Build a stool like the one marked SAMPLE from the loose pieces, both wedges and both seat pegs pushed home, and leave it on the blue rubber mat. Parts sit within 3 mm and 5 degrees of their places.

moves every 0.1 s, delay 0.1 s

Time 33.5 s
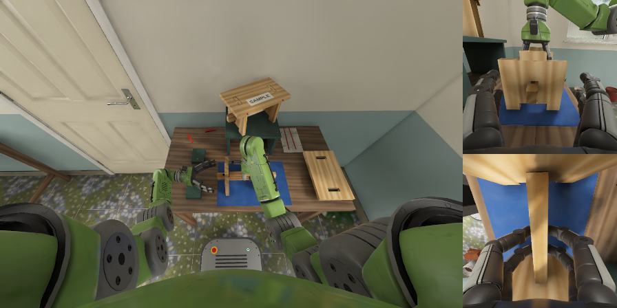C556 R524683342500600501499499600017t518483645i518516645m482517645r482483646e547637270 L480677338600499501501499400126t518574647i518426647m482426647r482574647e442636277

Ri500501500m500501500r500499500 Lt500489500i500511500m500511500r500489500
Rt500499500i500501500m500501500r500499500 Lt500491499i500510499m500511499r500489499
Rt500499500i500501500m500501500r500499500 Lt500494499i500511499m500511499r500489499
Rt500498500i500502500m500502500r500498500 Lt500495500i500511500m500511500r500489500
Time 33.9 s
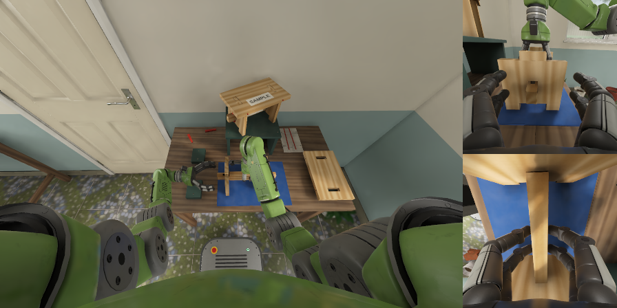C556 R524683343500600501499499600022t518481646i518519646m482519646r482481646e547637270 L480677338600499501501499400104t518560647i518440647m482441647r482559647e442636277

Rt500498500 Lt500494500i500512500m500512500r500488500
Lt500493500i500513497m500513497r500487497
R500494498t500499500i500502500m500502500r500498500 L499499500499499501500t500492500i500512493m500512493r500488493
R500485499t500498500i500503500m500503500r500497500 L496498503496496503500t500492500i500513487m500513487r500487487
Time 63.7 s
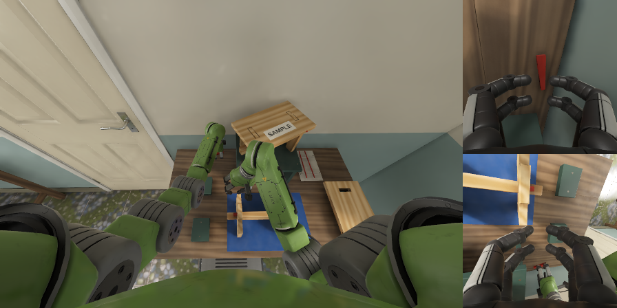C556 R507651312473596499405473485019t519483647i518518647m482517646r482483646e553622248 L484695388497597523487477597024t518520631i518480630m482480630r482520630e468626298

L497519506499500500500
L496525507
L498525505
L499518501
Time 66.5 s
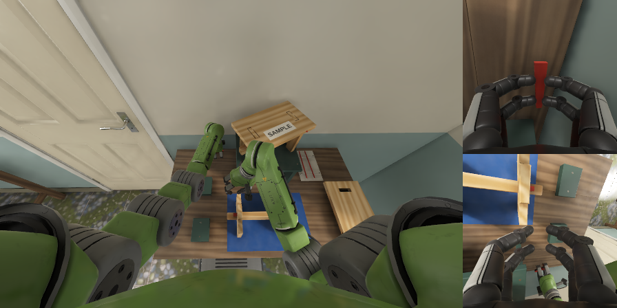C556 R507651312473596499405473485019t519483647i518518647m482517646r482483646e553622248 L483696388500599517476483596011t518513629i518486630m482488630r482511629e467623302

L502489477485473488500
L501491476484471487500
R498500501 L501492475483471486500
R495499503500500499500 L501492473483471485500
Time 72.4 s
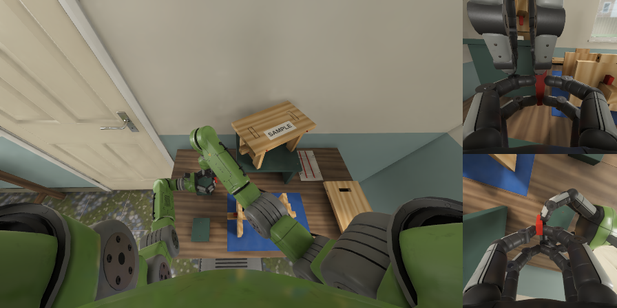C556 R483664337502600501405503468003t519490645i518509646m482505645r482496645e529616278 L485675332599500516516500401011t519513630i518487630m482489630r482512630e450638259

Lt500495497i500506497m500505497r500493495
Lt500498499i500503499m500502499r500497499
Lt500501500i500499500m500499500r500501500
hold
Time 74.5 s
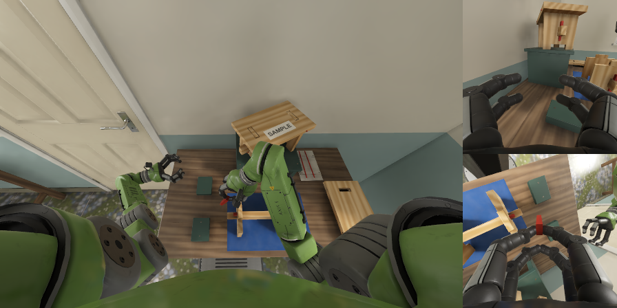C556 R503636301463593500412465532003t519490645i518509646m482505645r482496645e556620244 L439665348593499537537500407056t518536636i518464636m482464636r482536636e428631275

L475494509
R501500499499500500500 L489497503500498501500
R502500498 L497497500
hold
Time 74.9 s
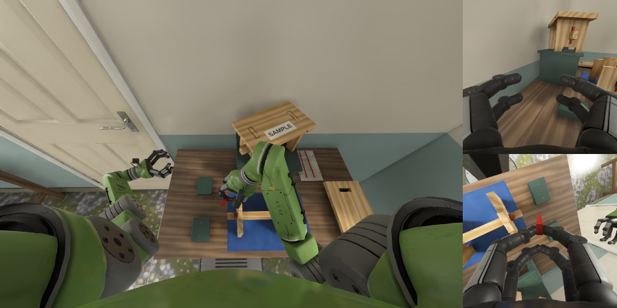C556 R503636301463593499412465532003t519490645i518509646m482505645r482496645e556620244 L428663352590499543543500410056t518536636i518464636m482464636r482536636e421627278

hold
hold
B497496502
B492489507
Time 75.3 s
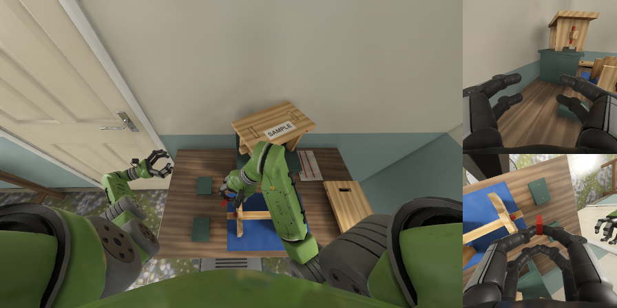C556 R503636301463593499412465533003t519490645i518509646m482505645r482496645e556620244 L427663352590500544544500410056t518536636i518464636m482464636r482536636e421627278

B485480512
B479472516
B473465519
B468458523
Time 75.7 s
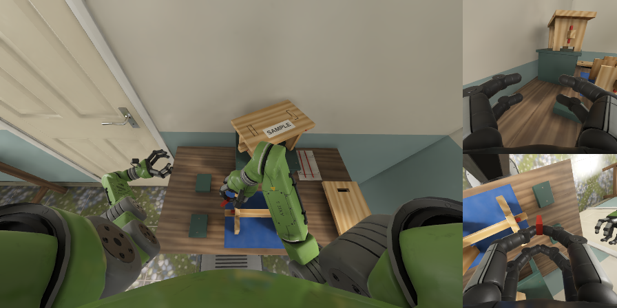C556 R504636300463593498412466533003t519490645i518509646m482505645r482496645e560619241 L429663352590500544544500410056t518536636i518464636m482464636r482536636e425627274

B464452527
B462447530
B460445532
B458442533
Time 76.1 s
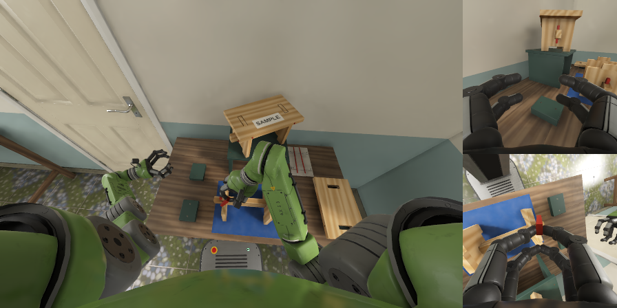C556 R503636301463593499412465533003t519490645i518509646m482505645r482496645e560620242 L428663352590500544544500410056t518536636i518464636m482464636r482536636e424627275

B457442533
B458442532
B459444531
B461447530
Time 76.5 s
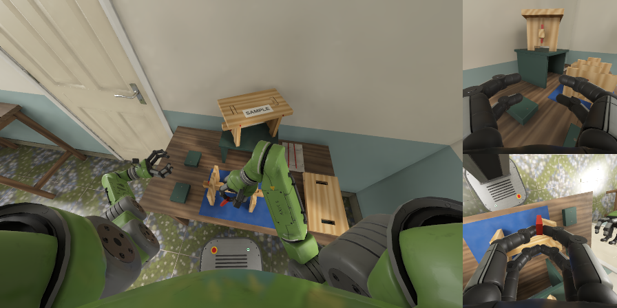C556 R503636301463593499412465533003t519490645i518509646m482505645r482496645e556620244 L427663353590500544544500410056t518536636i518464636m482464636r482536636e421627279

B464452528
B468457524
R499500501 B473464520
B479471516
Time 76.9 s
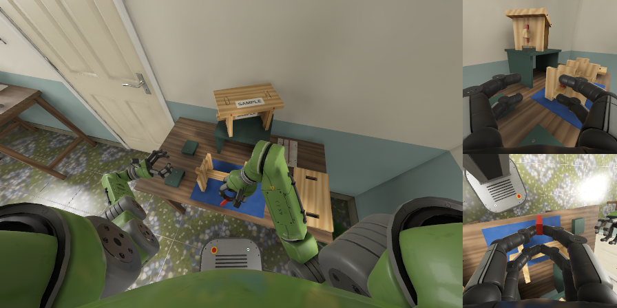C556 R503636301463593499412465532003t519490645i518509646m482505645r482496645e557620244 L427663353590500544544500410056t518536636i518464636m482464636r482536636e421627278

B485479512
B490487508
hold
hold
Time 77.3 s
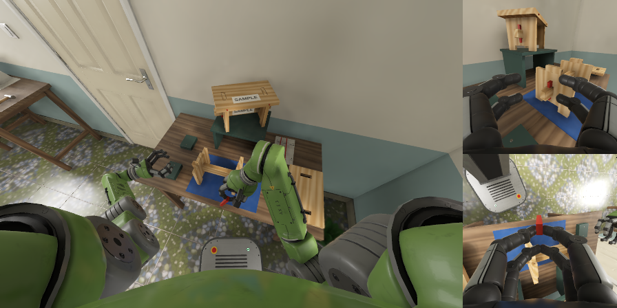C556 R502636301463593499412465532003t519490645i518509646m482505645r482496645e555620245 L427663353590500544544500410056t518536636i518464636m482464636r482536636e420627279

hold
hold
hold
L503498498
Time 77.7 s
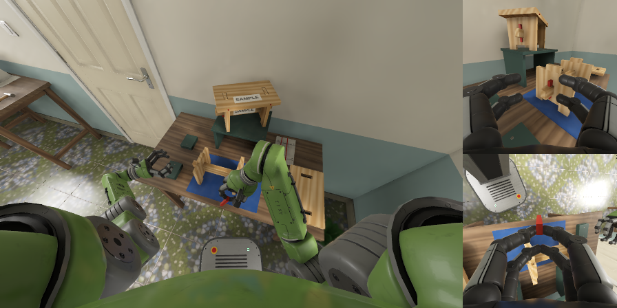C556 R503636301463593498412466533003t519490645i518509646m482505645r482496645e557620244 L428663352590500544544500410056t518536636i518464636m482464636r482536636e422627278

hold
hold
hold
R503500503499504499500
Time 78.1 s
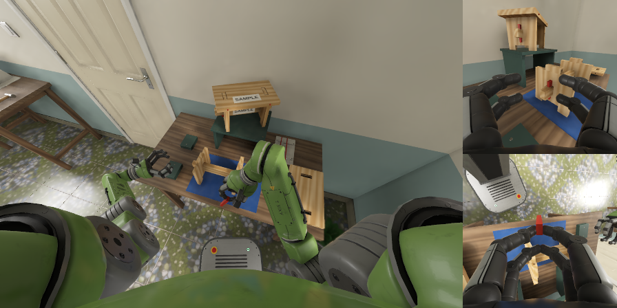C556 R503636301463593499412465533003t519490645i518509646m482505645r482496645e556620244 L427663353590500544544500410056t518536636i518464636m482464636r482536636e421627279

R507500507498510498500e500497500
R513501513497518497500e498497502
R518502519495525496500e497498506
R521503524494530495500e495498510
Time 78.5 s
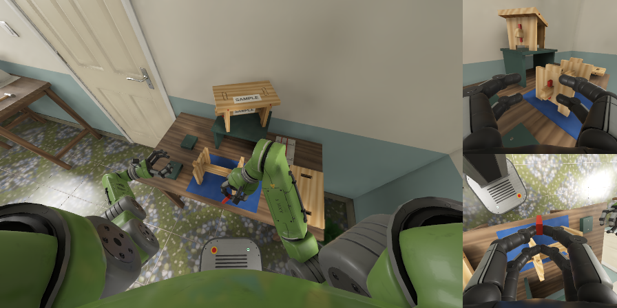C556 R506637304465594501416469545003t519490645i518509646m482505645r482496645e556619244 L428663352590500544544500410056t518536636i518464636m482464636r482536636e421627279

R521502526494532494500e495495511 Le499499501
R521504526494533494500e495495512 Le500501500
R522507526494533494500e495498514
R522514525494532494500e496503515
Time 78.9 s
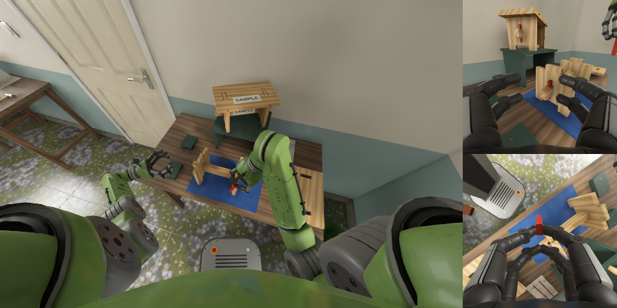C556 R514639315474596505443480580003t519490645i518509646m482505645r482496645e554618249 L427664353590500544544500410056t518536636i518464636m482464636r482536636e421627279

R522520525494532494500e496504515
R522525525494533494500e497504514
R522527526495533494500e497504516
R520527525495531494500e497504517
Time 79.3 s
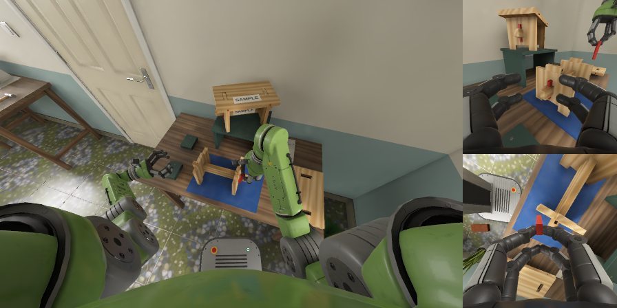C556 R524648327486599505490494599003t519490645i518509646m482505645r482496645e552618257 L427664352590500544544500410056t518536636i518464636m482464636r482536636e421627278

R519526523495529495500e497505519
R515519517497522496500
R510512511499514497500
R505505505500506499500
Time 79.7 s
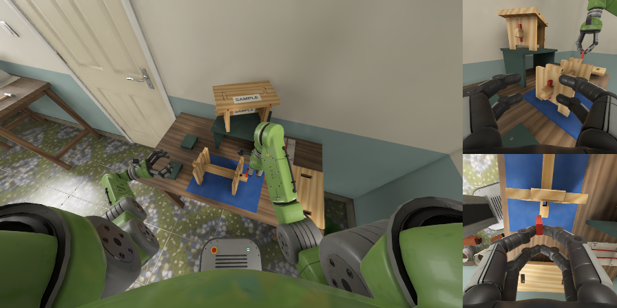C556 R531657335494600502525500597003t519490645i518509646m482505645r482496645e551620263 L427663352590500544544500410056t518536636i518464636m482464636r482536636e421627278

R502502501500503500500
hold
hold
hold
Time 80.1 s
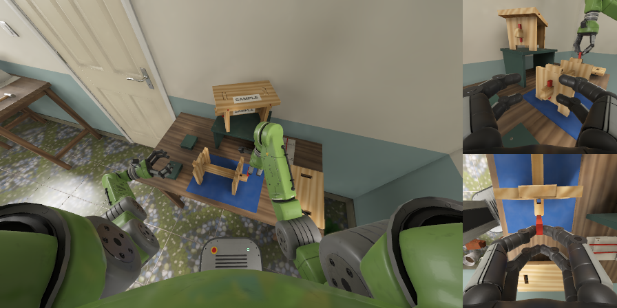C556 R531658337495600501530500595003t519490645i518509646m482505645r482496645e550620264 L427663352590500544544500410056t518536636i518464636m482464636r482536636e421627278

hold
Ri501456465
R502500499
hold
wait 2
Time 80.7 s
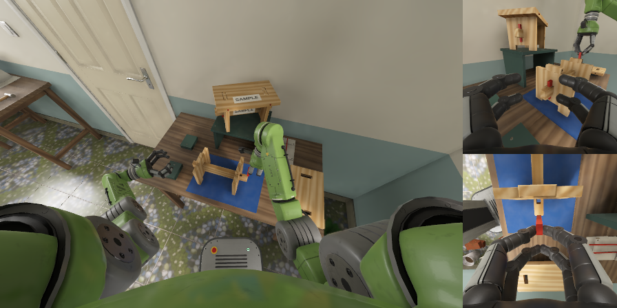C556 R532658337495600502530500596003t519490645i518509646m482505645r482496645e551620264 L427663352590500544544500410056t518536636i518464636m482464636r482536636e421627278

R496501500501500501500
R490503502502499502500
R485506503502499503500
R484508503503500503500
R488510502502500503500
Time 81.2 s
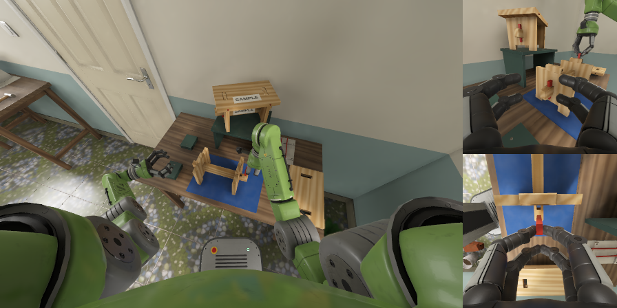C556 R527660338492600503529499596003t519490645i518509646m482505645r482496645e550624265 L427663352590500544544500410056t518536636i518464636m482464636r482536636e421627278

R495511501
R499513500500500500500
R499515499500500499500
R498516499500500499500
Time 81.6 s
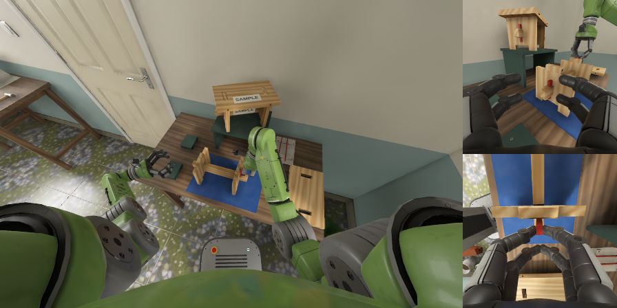C556 R524665339491599505529498596003t519490645i518509646m482505645r482496645e549626265 L427663352590500544544500410056t518536636i518464636m482464636r482536636e421627278

R498516500500500498500
R498515500500500498500
R498514500499500498500
R499513500500500498500
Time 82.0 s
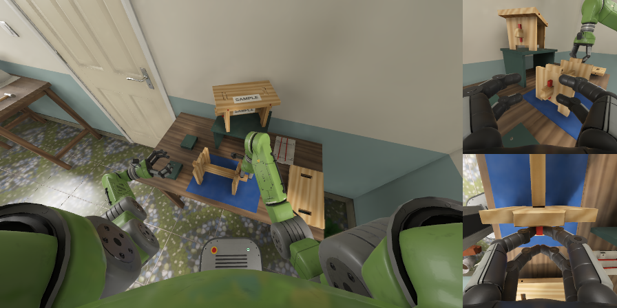C556 R523671339494600504529498596003t519490645i518509646m482505645r482496645e549629265 L427663352590500544544500410056t518536636i518464636m482464636r482536636e421627278

R499515498499500498500t500530481i501456466
R500516498
R500516499498500498500
hold
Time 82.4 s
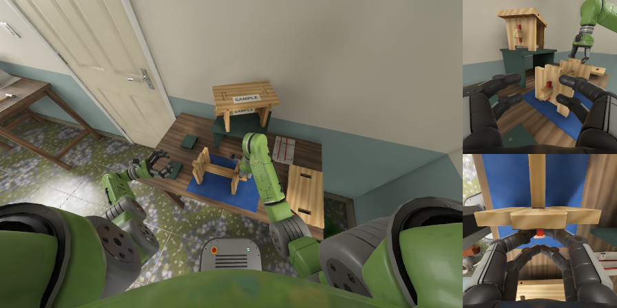C556 R522673341494600505529497596002t519491644i518510645m482505645r482496645e548629267 L427663353590500544544500410056t518536636i518464636m482464636r482536636e421627280

R500516498
Rt500530481i500457468
hold
hold
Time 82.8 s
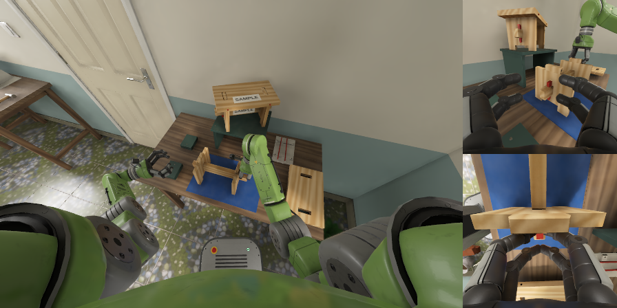C556 R522675340495600504529498596003t519491644i518509645m482505645r482496645e548630266 L427663353590500544544500410056t518536636i518464636m482464636r482536636e421627279

hold
R501499499500500500500
hold
hold
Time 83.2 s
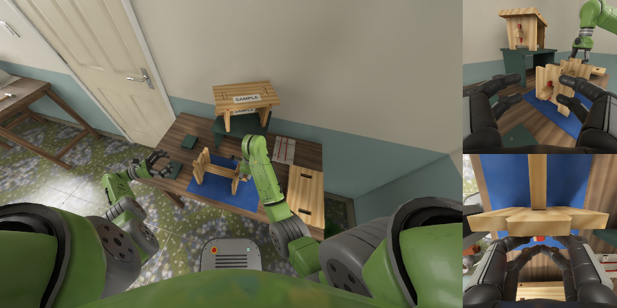C556 R522675340495600504529498596003t519491645i518509645m482505645r482496645e548630266 L427663353590500544544500410056t518536636i518464636m482464636r482536636e421627279

hold
hold
R501499499
Rm500460466r500540466
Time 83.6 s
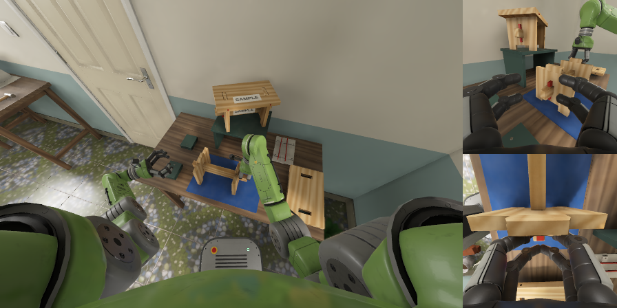C556 R522675340495600504529498596003t519491645i518509645m482505645r482496645e548630266 L427663352590500544544500410056t518536636i518464636m482464636r482536636e421627278

Rm500461466r500539466
Ri500456466
Rm500462467r500538467
R501501498t500518491i500473485m500478485r500522485
R501504498t500502499i500497499m500501499r500499499
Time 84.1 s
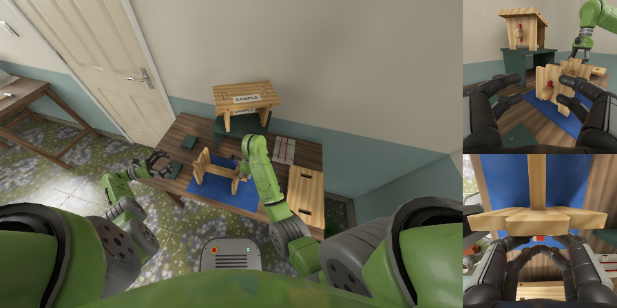C556 R522675339495600504529498596003t519490645i518509645m482505644r482496644e548630265 L427663352590500544544500410056t518536636i518464636m482464636r482536636e421627278

R502506498499500499500t500499500i500501500m500505501r500495501
R502506498499500499500t500499500i500501500m500506501r500494501
R501503499t500498500i500501500m500505501r500494501
Rt500498500i500501500m500504500r500496500
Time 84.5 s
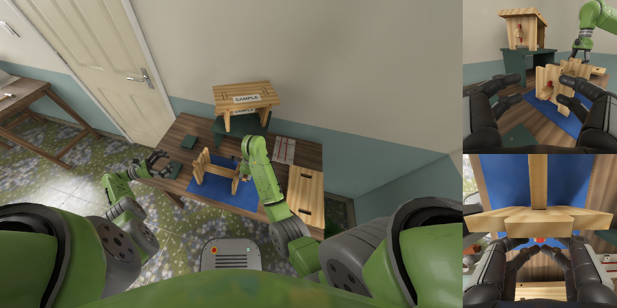C556 R522677339496600503529498596008t519488645i518512646m482510645r482491645e548630266 L427663352590500544544500410056t518536636i518464636m482464636r482536636e421627278

Rt500491501i500508500m500511501r500488501
Rt500484501i500514500m500516501r500483501
R501497499t500481501i500518500m500520501r500480501
R502493499t500481501i500519501m500520501r500480501
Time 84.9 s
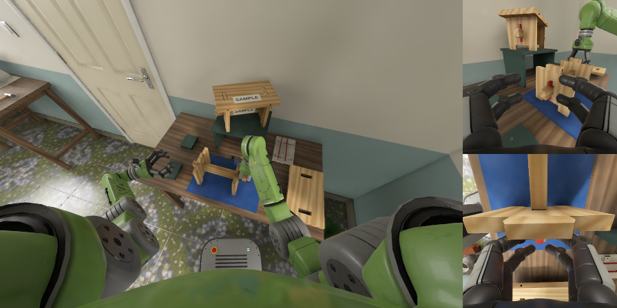C556 R522677339496600503529498596029t519476646i518521646m482522646r482477646e548630265 L427663352590500544544500410056t518536636i518464636m482464636r482536636e421627278

R504488498t500482500i500519500m500519500r500481500
R509481497t500482500i500519500m500518500r500481500
R516479495500499500500t500486500i500516500m500515500r500485500
R524483492500498500500t500493500m500509500r500491500
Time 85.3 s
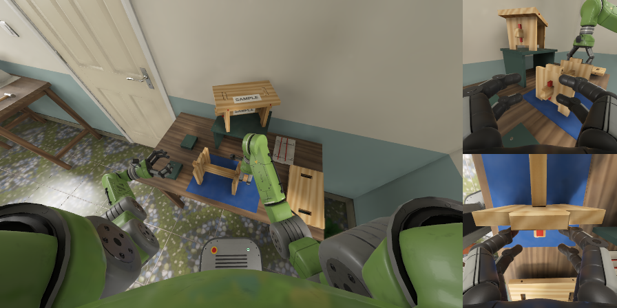C556 R524672339496600503529498596069t519456647i518541647m482542647r482457647e549629265 L428663352590500544544500410056t518536636i518464636m482464636r482536636e421627278

R527491492499493499500
R524498495498485498500m500501500r500499500
R518503499497476497500
R513506503496470497500
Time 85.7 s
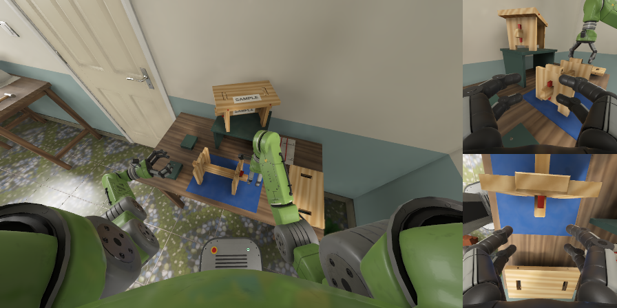C556 R534668336497600501514499599086t519449647i518551647m482551647r482449647e551625263 L427663352590500544544500410056t518536636i518464636m482464636r482536636e421627278

R510508505496468496500
R509508505496467496500
R509507504496466496500
R509507503496466496500
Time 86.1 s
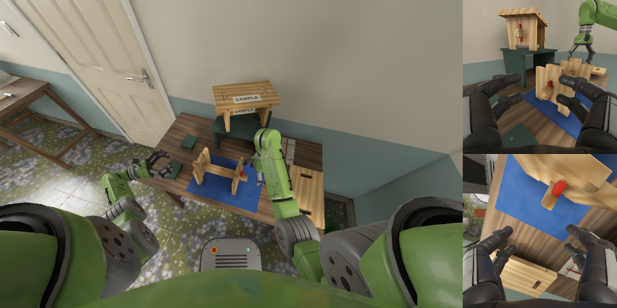C556 R538671338502600496474504597086t519449647i518551647m482551647r482449647e551623266 L427663352590500544544500410056t518536636i518464636m482464636r482536636e421627278

R509507503497466497500e498491506 Le500501501
R509508503496466497500
R509508504496467497500
R509507504497468496500
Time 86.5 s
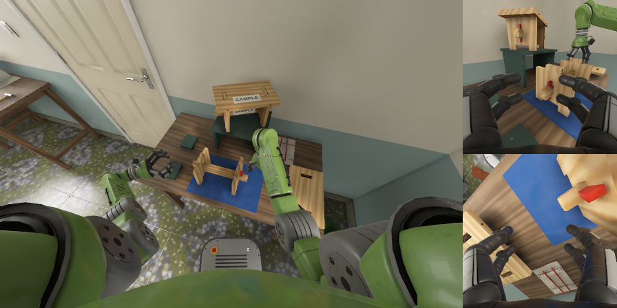C556 R542675340511599493428513568086t519449647i518551647m482551647r482449647e550619269 L427663352590500544544500410056t518536636i518464636m482464636r482536636e421628278

R507506503498473497500
R505504501498481498500
R504502500499489499500
R502501499500495499500
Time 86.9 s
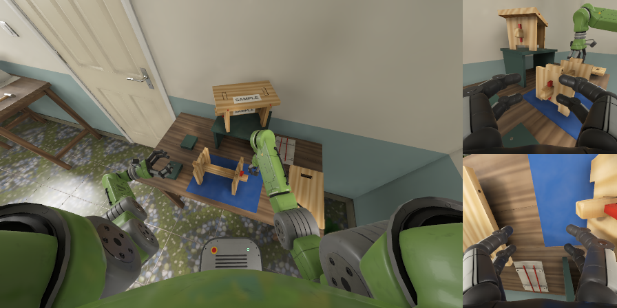C556 R545677341517598494410518540086t519449647i518551647m482551647r482449647e550619269 L427663352590500544544500410056t518536636i518464636m482464636r482536636e421628278

R501501499500498500500
R501500499
hold
hold
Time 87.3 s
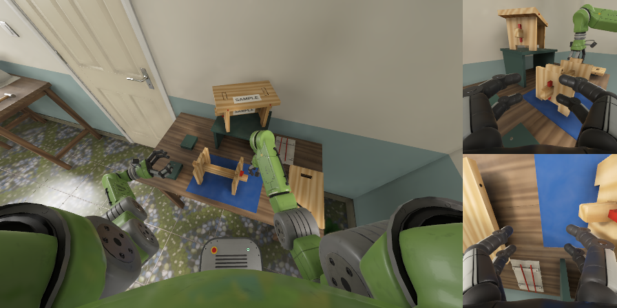C556 R545677341517598494409518537086t519449647i518551647m482551647r482449647e550619270 L427663352590500544544500410056t518536636i518464636m482464636r482536636e421628278

hold
R499499497501504500500t500506500i500496500m500496500r500504500
R496497495501510501500
R492494491502518502500i500496500m500496500r500504500
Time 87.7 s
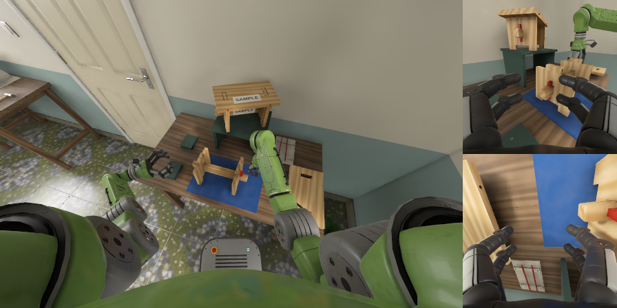C556 R544677341517598494410518541082t519452647i518549647m482550647r482450647e550619269 L427663352590500544544500410056t518536636i518464636m482464636r482536636e421628278

R489492487503525503500i500496500m500495500r500504500
R488491485503529503500i500496500r500504500
R487491484503531503500t500501500i500495500m500495500r500505500
R486491486503532503500t500502500i500495500m500495500r500505500
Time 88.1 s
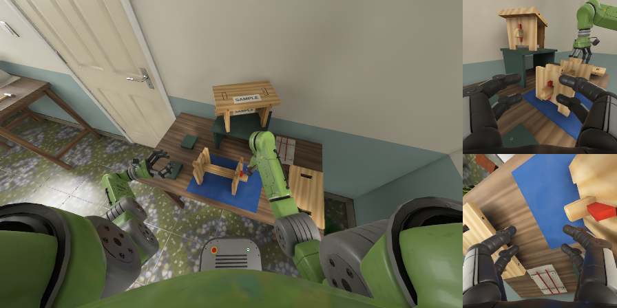C556 R539673335510599493434512574073t519455647i518544647m482544647r482456647e550621265 L427663352590500544544500410056t518536636i518464636m482464636r482536636e421628278

R486491489503532504500t500503500i500495500m500495500r500505500e501502493
R486490496503532504500t500505500i500495500m500495500r500505500
R486491502503532504500t500505500i500495500m500495500r500505500
R486491507503532504500t500505500i500495500m500495500r500505500
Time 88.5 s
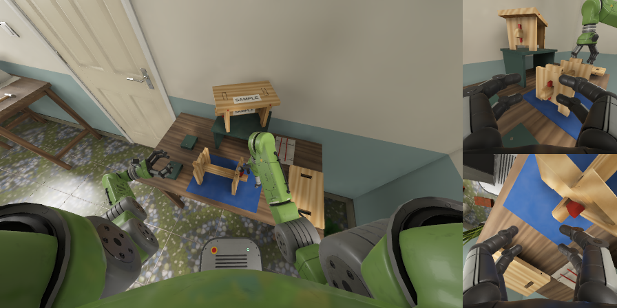C556 R533670333503600495468506595064t519459647i518539647m482539647r482461647e550622263 L427664352590500544544500410056t518536636i518464636m482464636r482536636e421628278

R486490509503531504500t500505500i500495500m500495500r500505500
R486490509503530503500t500505500i500495500m500495500r500505500
R487491508503528503500t500505500i500495500m500495500r500505500
R491493506502522503500t500505500i500495500m500495500r500505500
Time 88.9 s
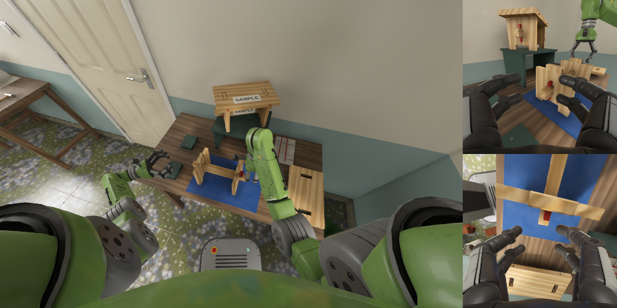C556 R526666337497600499516501599051t519466647i518533647m482533647r482467647e549625267 L427664352590500544544500410056t518536636i518464636m482464636r482536636e421628278

R495496504502515502500t500505500i500495500m500495500r500505500
R498498501501507501500t500505500i500494500m500494500r500506500
Rt500505500i500494500m500494500r500506500
R501499499t500505500i500494500m500494500r500506500
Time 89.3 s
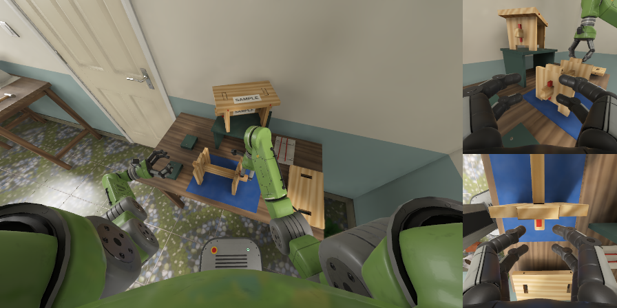C556 R524665339495600501530500596039t519472647i518526647m482526647r482473647e548626267 L427664352590500544544500410056t518536636i518464636m482464636r482536636e421628278

Rt500505500i500494500m500494500r500506500
Rt500505500i500494500m500494500r500506500
Rt500505500i500494500m500494500r500506500
Rt500505500i500494500m500494500r500506500
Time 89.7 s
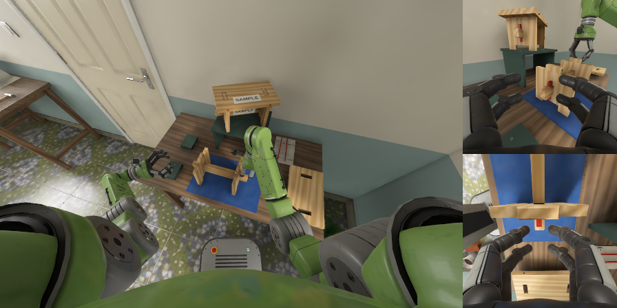C556 R524665339495600501529500596025t519478647i518520647m482520647r482480647e548626267 L427664352590500544544500410056t518536636i518464636m482464636r482536636e421628278

Rt500505500i500494500m500494500r500506500
Rt500505500i500494500m500494500r500506500
Rt500505500i500494500m500494500r500506500
Rt500505500i500494500m500494500r500506500
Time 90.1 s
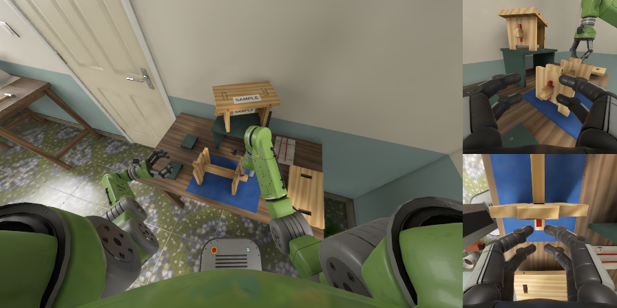C556 R524665339495600501529500596014t519484647i518514647m482514647r482486647e548626267 L427664352590500544544500410056t518536636i518464636m482464636r482536636e421628278

Rt500505500i500494500m500494500r500506500
Rt500505500i500494500m500494500r500506500
Rt500505500i500495499m500495499r500506499
Rt500505500
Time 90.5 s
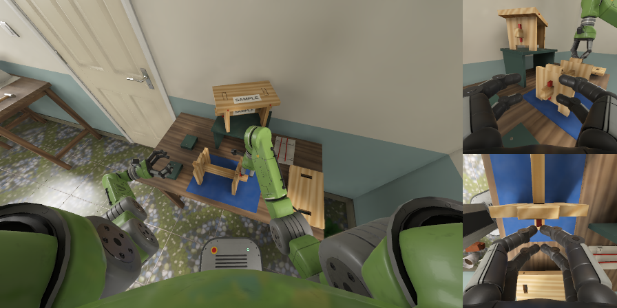C556 R524665339495600501529500596000t519491647i518506647m482507647r482493647e548626267 L427664352590500544544500410056t518536636i518464636m482464636r482536636e421628278

Rt500505500m500497499r500503499
Rt500506497i500491496m500490496r500510496
Ri500490496m500489496r500511496
Rt500503498i500493497m500492497r500508497
R500500499m500493497
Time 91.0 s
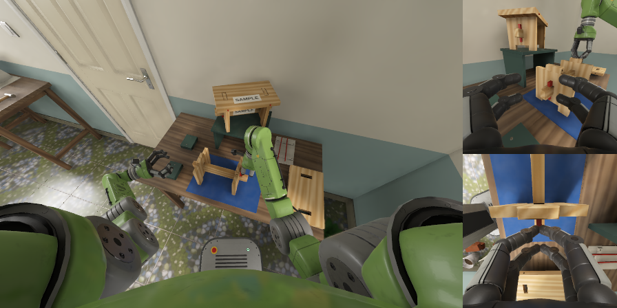C556 R524665339495600501529500596000t519493646i518505646m482506647r482494647e548626267 L427664352590500544544500410056t518536636i518464636m482464636r482536636e421628278

R499503500i500494498
R497506500t500503499r500507497
R497508500i500495498m500493497
R498508500m500494497r500506497
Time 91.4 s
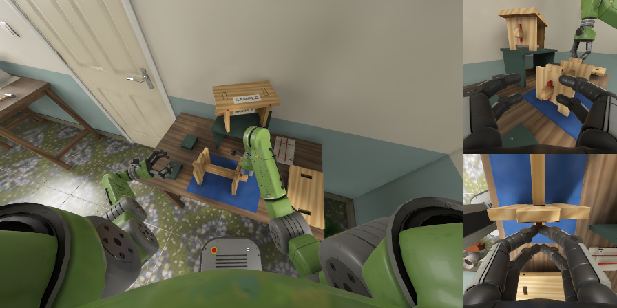C556 R523667339495600501529500596000t519492647i518505647m482506647r482494647e548627268 L427664352590500544544500410056t518536636i518464636m482464636r482536636e421628278

R499507500t500503498
R500508499
R500510498t500505497i500494498m500492496r500508496
R500511498t500519490i500477487m500473484r500526484
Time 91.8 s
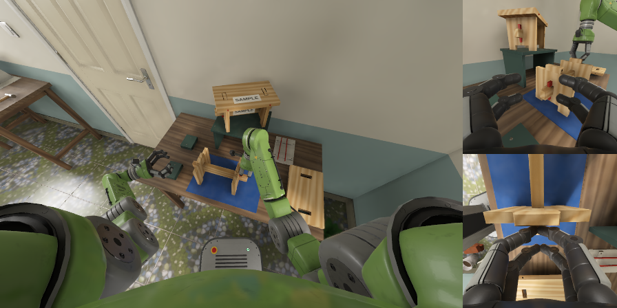C556 R522668340494600502529499596000t519491646i518503645m482506647r482494647e548628269 L427664353590500544544500410056t518536636i518464636m482464636r482536636e421628279

R500513498t500530481i500463472m500459468r500541468
R500515497t500533478i500459466m500455462r500545462
R501516497t500533478i500458466m500455462
R501516497t500532479
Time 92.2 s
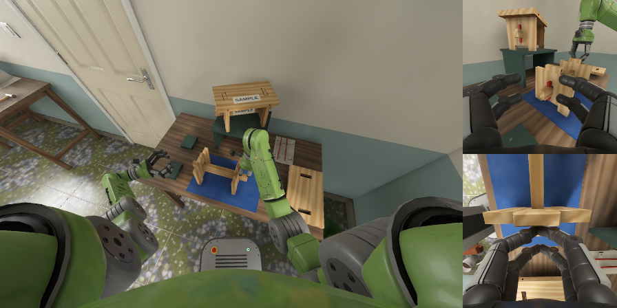C556 R522669341493600503529499596000t518493645i518502643m482504646r482496646e548629269 L427663353590500544544500410056t518536636i518464636m482464636r482536636e421628279

R502513497i500459467
R502509497
R503505497
R503501497
